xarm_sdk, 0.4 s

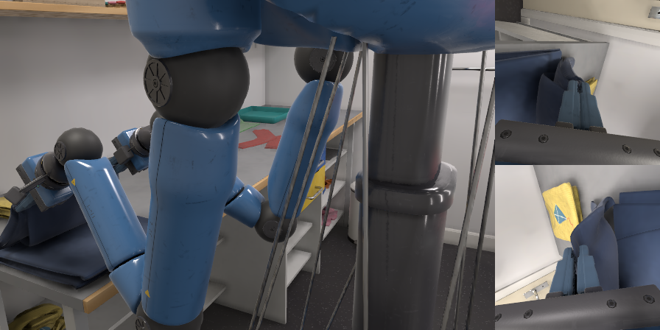R 581 -118 961, 82 1 -57, -57 -1 -82, 8. L 580 124 961, 82 0 -58, 58 0 82, 4. Base. Camera -196 615 1273, 46 -84 -29, -88 -47 -2
right.set_servo_cartesian([581.1, -117.6, 960.5, -125.0, -0.2, -89.5])
right.set_gripper_position(73)
left.set_servo_cartesian([579.5, 124.3, 960.9, 125.2, 0.0, 90.2])
left.set_gripper_position(38)
base.move(0.0, 0.0, 0.0)

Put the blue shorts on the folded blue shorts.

right.set_servo_cartesian([547.5, -118.4, 930.6, -123.4, -0.2, -89.5])
right.set_gripper_position(40)
left.set_servo_cartesian([545.7, 124.0, 930.0, 123.4, 0.0, 90.2])
left.set_gripper_position(1)
base.move(0.0, -0.1, 0.0)
